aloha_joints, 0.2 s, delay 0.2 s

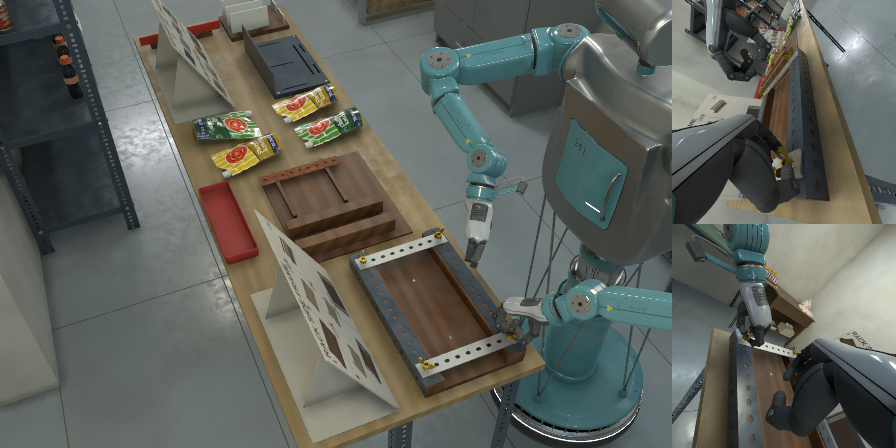R joints 88 24 -102 112 38 -47 60, 441 47 977, 11 13 -99, 64 75 17, 10, tips 17 29 106, 17 65 108, 6 43 74. L joints 77 64 -103 117 43 -25 11, 450 211 902, 28 4 -96, -49 87 -11, 4, tips 17 -33 106, 18 -59 109, 6 -45 65. Torso joints 354. Base. Camera 1116 949 2178, -26 -67 -70, -92 39 -3
[1.338, 1.124, -1.800, 2.038, 0.752, -0.440, 0.194, 0.04, 0.017, -0.033, 0.106, 0.018, -0.059, 0.109, 0.006, -0.045, 0.065, 1.539, 0.422, -1.782, 1.961, 0.665, -0.828, 1.050, 0.11, 0.017, 0.029, 0.106, 0.017, 0.065, 0.108, 0.006, 0.043, 0.074, 0.354, 0.000, 0.000, 0.000]

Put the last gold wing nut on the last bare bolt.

[1.337, 1.123, -1.799, 2.038, 0.750, -0.440, 0.196, 0.10, 0.017, -0.029, 0.106, 0.018, -0.062, 0.109, 0.006, -0.045, 0.065, 1.540, 0.422, -1.782, 1.961, 0.665, -0.827, 1.050, 0.10, 0.018, 0.029, 0.106, 0.017, 0.065, 0.108, 0.006, 0.043, 0.074, 0.354, 0.000, 0.000, 0.000]
